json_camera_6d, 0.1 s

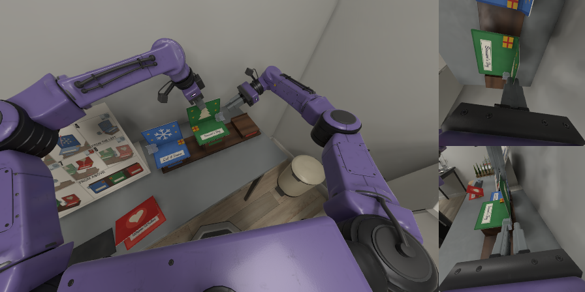R 44 -174 649, -83 54 14, -43 -77 47, 12. L -69 -157 562, 29 34 89, -43 -79 44, 0. Base. Camera 574, 0 -56 -83
{"right": {"position": [0.044, -0.174, 0.649], "rotation": [-0.365, -0.327, -0.872, -0.427, -0.773, 0.469], "gripper": 0.012}, "left": {"position": [-0.069, -0.157, 0.562], "rotation": [-0.858, 0.508, 0.079, -0.427, -0.790, 0.440], "gripper": 0.000}, "base": [0.000, 0.000, 0.000]}

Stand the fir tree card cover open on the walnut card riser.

{"right": {"position": [0.045, -0.174, 0.649], "rotation": [-0.364, -0.328, -0.872, -0.426, -0.774, 0.469], "gripper": 0.012}, "left": {"position": [-0.069, -0.154, 0.565], "rotation": [-0.858, 0.508, 0.079, -0.427, -0.790, 0.440], "gripper": 0.000}, "base": [0.000, 0.000, 0.000]}
